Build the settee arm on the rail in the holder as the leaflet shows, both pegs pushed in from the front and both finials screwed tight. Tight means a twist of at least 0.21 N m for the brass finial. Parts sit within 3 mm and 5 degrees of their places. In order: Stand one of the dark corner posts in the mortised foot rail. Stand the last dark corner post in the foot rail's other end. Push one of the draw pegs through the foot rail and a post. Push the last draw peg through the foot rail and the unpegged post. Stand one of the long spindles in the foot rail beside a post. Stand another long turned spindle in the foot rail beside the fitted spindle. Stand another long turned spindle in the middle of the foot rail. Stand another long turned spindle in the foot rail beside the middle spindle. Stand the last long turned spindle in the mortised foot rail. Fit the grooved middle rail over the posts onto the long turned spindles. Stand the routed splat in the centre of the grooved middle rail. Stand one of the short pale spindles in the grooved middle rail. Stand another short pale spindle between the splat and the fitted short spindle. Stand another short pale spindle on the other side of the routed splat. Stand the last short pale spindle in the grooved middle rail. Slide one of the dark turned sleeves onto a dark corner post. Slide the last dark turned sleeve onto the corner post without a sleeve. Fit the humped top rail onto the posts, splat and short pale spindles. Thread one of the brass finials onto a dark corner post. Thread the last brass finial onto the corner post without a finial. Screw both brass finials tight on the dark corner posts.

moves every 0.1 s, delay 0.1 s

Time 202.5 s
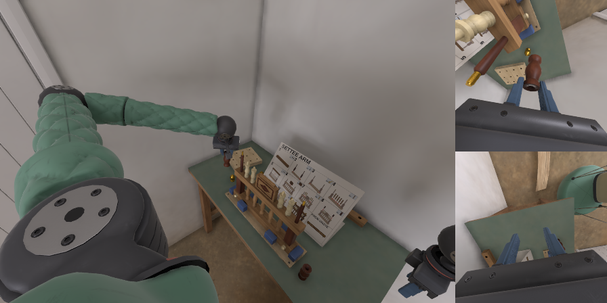C538 R622652294500600500418500443050e678553189 L502636425498591542400499499030e381558382

Re499502504 L521452485505470502500e544490530
L521453485506471502500
L522452484507473502500
L521456485506476502500e546487524
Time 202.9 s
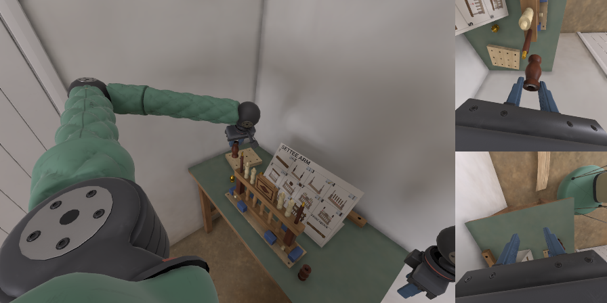C538 R622653294500600500418500443050e678554189 L509621420481588544407498463030e392556390

L517469487505483501500
L513482491503490501500
L506496494502496500500
L501504497501498500500
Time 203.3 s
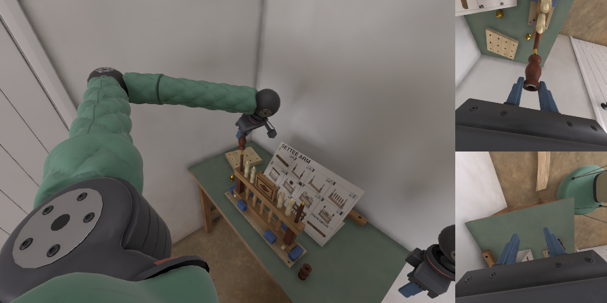C538 R621651294500600500418500443050e677553188 L515608416470585544417500444030e405550397

L499504498
hold
hold
hold
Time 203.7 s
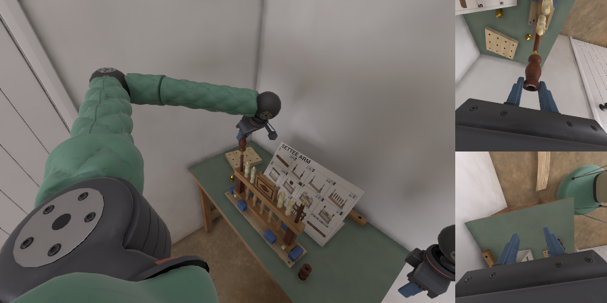C538 R622651293500600500418500443050e678553188 L515610415470584544418500443030e406551397

L501503499
L501508499
L501511498
L500512498
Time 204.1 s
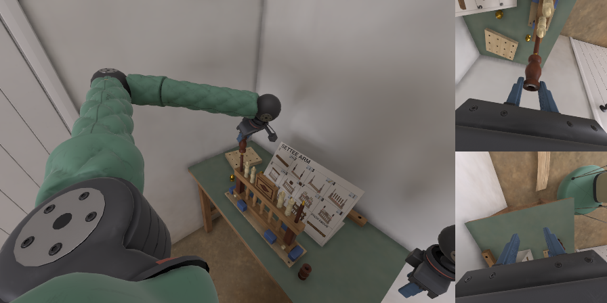C538 R622651294500600500418500443050e677553188 L516614416470584544418500443030e407551398

L500512499
L500514499
L500520498
L500527498
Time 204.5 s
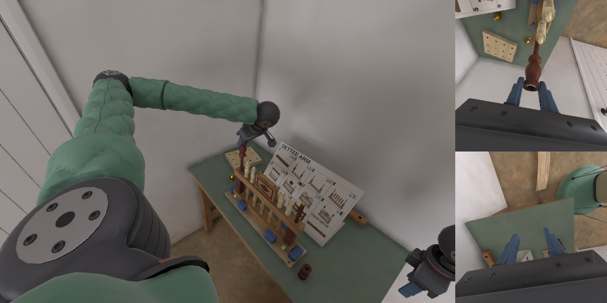C538 R622651293500600500418500443050e678553188 L516620416469584544418500443030e408553398

L500531498e511506505
L500532498e512505505
L499531498e513505505
L499528498
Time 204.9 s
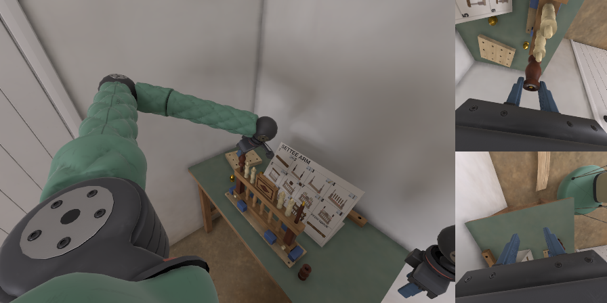C538 R622652293500600500418500443050e677554188 L516636416469584544418500443030e411556399

L500519498
L500513498
L500509498
L500508498
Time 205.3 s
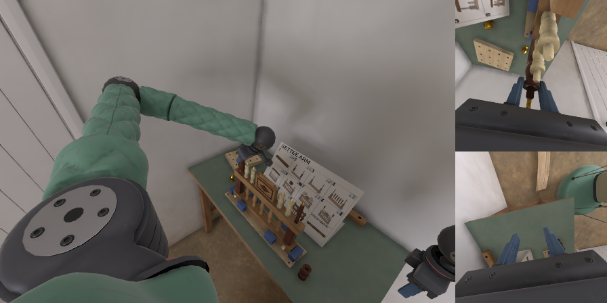C538 R622652293500600500418500443050e677553188 L516642416470584544418500443030e412558400

L500504498
hold
hold
R493504503500499501500 L500501498500500500510
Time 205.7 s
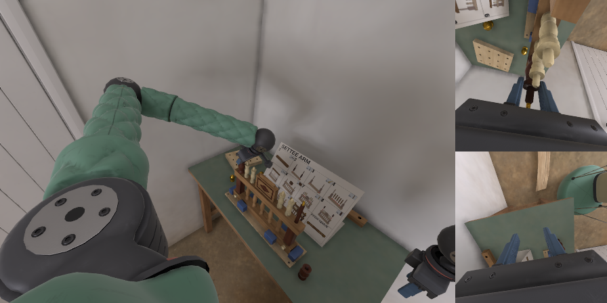C538 R622652294500600500418500443050e678554189 L516644416470584544418500443030e413559400

R484510508501496502500 L500501498500500500509
R473518514502488507500e498516525 L501497496
R464524518503481512500e497521528 L503492494
R460525520504477515500 L505482491
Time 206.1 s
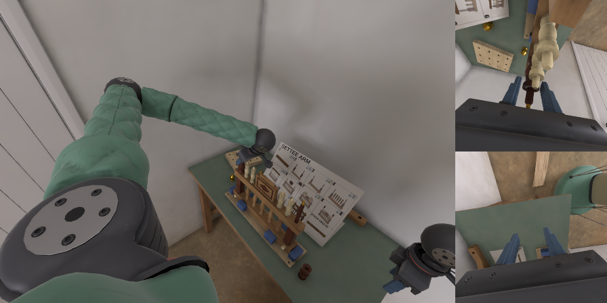C538 R613657298493600501425496434050e677556194 L516643415469584544418500443039e413558400

R458526520506475516500 L506475491
R458526520508475516500 L501469501499500499500
R458526520509476516500 L496467515497499497500
R459525520511476516500e490540522 L488478532495498495500
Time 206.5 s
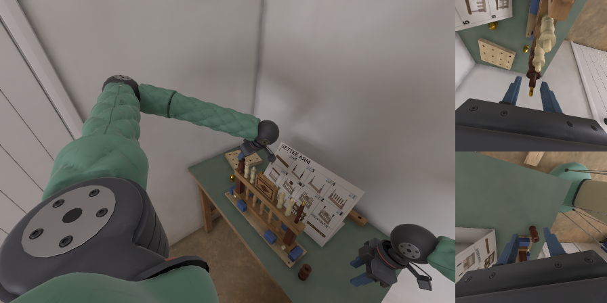C538 R594670308468595503459489409050e674574206 L517632416471586543418501443039e409556399

R458525521512477515500 L484492545494498494509
R462524520511481513500 L482503549492497493500e485499494
R468524517509485510500 L483509548491497492500e489499495
R481520509506492506500 L486521540491497491500
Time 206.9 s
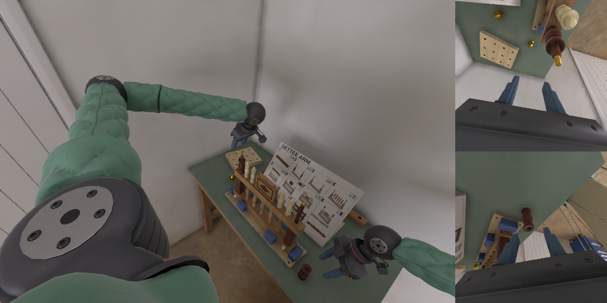C538 R580680316451587504486497401050e671586213 L511632433477592533420502440048e402556395

R492515502 L489535530490496491500
R499507499501500501500 L494547516490496492500
L498552506492497493500
L500554501492497493500
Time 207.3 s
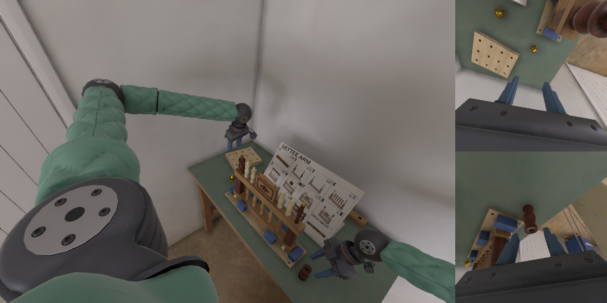C538 R577686318447585505491500400050e668594215 L508648445487598518424502435048e400558393

L500555499492497493500e519511509
L500556499492497493500e520511509
L500554499492497493500e521514509
L499550499494498495500e522515509
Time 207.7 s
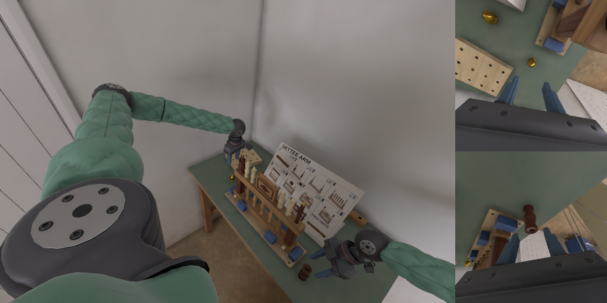C538 R577686318447585505491500400050e668594215 L508673445496600505427500432048e404562396

R499499498 L499545500496498497500
L500532499
L499520498
L500507498
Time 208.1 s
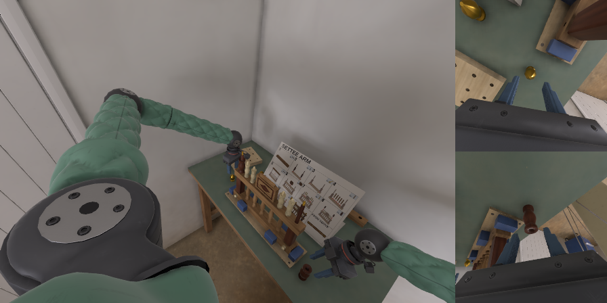C538 R576685318447585505491500400050e668593214 L508689445499600499429499430048e410567398

hold
hold
L500498499
hold
hold
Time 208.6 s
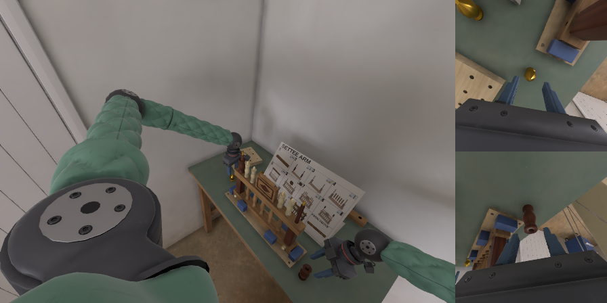C538 R576685318447585505491500400050e668593215 L508691446500600500429500430048e411568398

R500499499
R500499500
hold
hold
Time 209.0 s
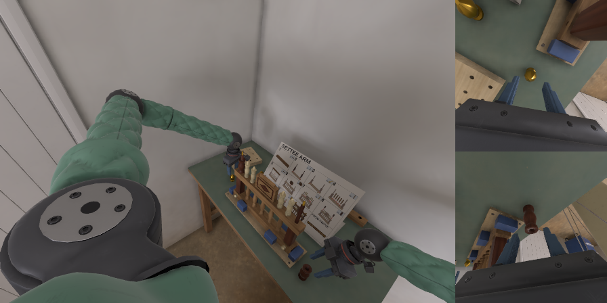C538 R576685318447585505491500400050e668593215 L508691445500600500429500430048e411568398

R500499498
hold
R498501499
R494505499
R490511499
R489516500e493511512
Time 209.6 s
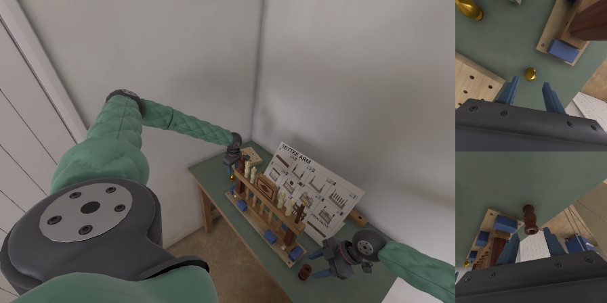C538 R575687318447585505491500400050e668594216 L508691446500600500429500430048e411568398

R489516500
R492511499501500500500
R495506499501500500460
R498501499500500500460
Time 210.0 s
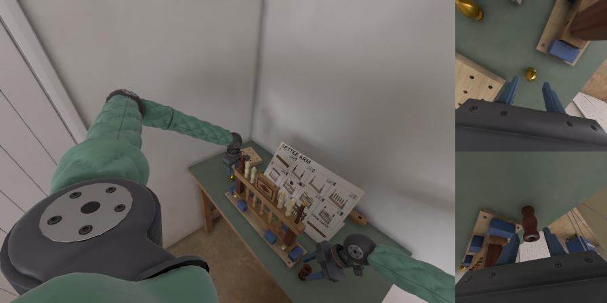C538 R571693318447585505491500400050e666598218 L508691445500600500429499430048e411568398

R500499499500500500460
hold
R500497498
R499492498
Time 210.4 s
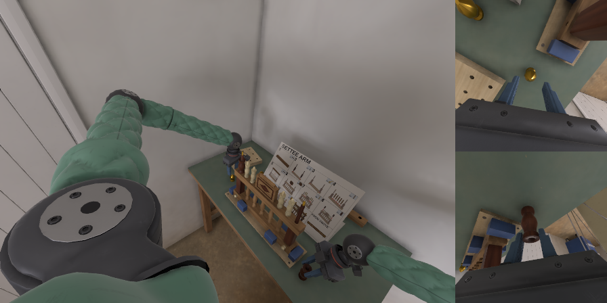C538 R571694319447585505491500400031e666599219 L508691445500600500429500430048e411568398

R500486499
R500480499
R499471501500501499500e503485505
R497461505500504499500e504477509
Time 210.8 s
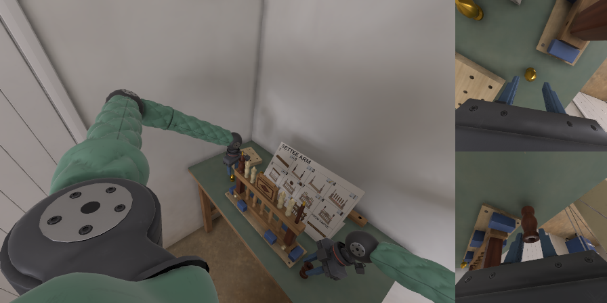C538 R571688319447585505491500400031e666597218 L508691445500600500429500430048e411568398

R495452510499509498500
R495448513498517497500
R495446515498522496500
R495445515498524496500e503468512
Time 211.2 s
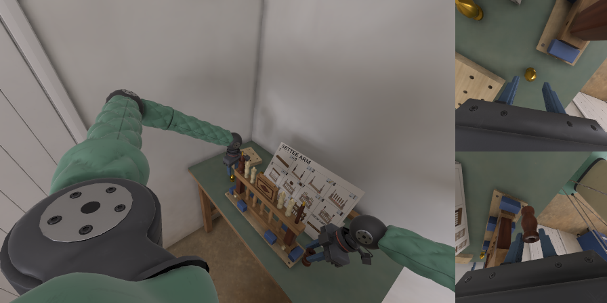C538 R569668324452587513472499404031e669585220 L508691445500600500429499430048e411568398

R495445515499524497500e501467514
R495445515500525497500e500468514
R496445516500525498500e498471515
R496445515500526499500
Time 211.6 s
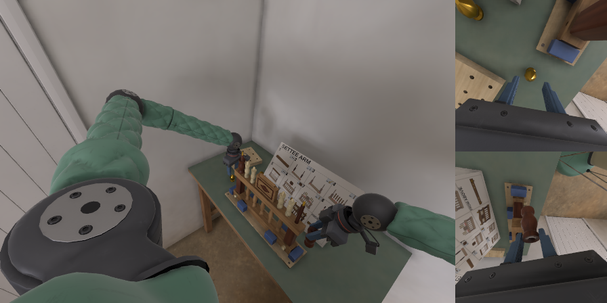C538 R567645331464589527440500420031e670570224 L508691445500600500429500430048e411568398

R495444515501526500500
R495444515503526500500
R496444515504525501500e495475516
R496446515504524502500e494477516
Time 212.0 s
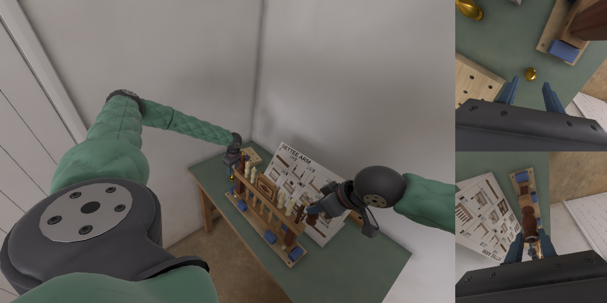C538 R566622338477589540415502447031e670559229 L508691445500600500429500430048e411568398

R495451516504524503500e493480518
R494465516504522503500
R495483513504517502500
R497507507502509501500
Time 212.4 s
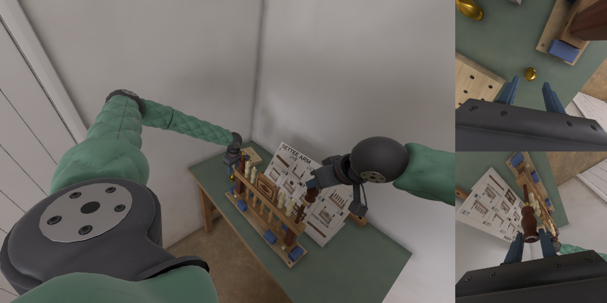C538 R564604345489585551402500478031e667549236 L508691445500600500429500430048e411568398

R499516502
R500514499501501500500
R500507498
hold
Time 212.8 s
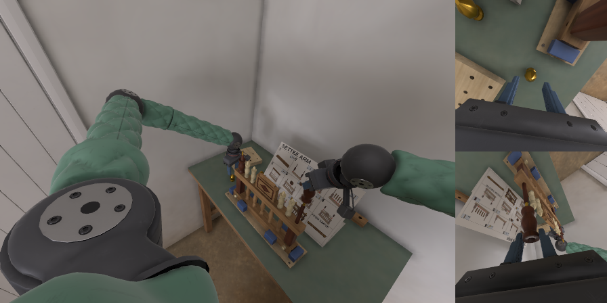C538 R564610347491585553401500483031e666553238 L508691445499600500429499430048e411568398

hold
hold
R500499499
R500501499
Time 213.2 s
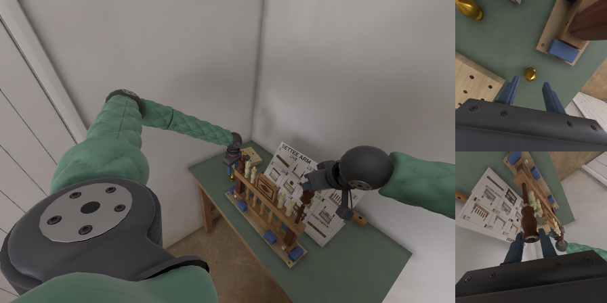C538 R563610347491585553401500483031e666554239 L508691445500600500429500430048e411568398

R500505499
R500509500
R500512499
R500513499
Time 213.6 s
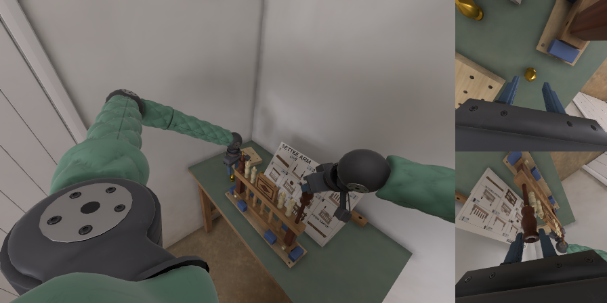C538 R563614347491585553401500483031e666556239 L508691445500600500429500430048e411568398

R500513499e498510503
R499517498e498511504 Le509504503
R500524498e498516503
R500531498e497524503
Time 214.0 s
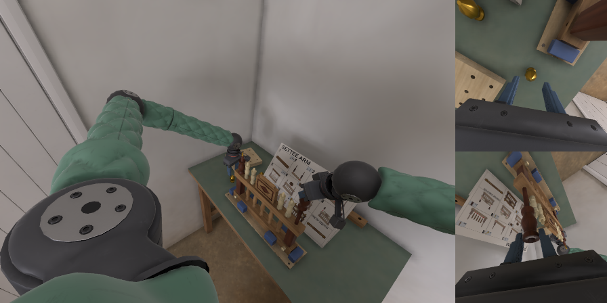C538 R563622347491585553401500483031e665560239 L508692445500600500429500430048e411567398

R500531499e497525502
R499533498e496525503
R500531498e496521503
R500525498
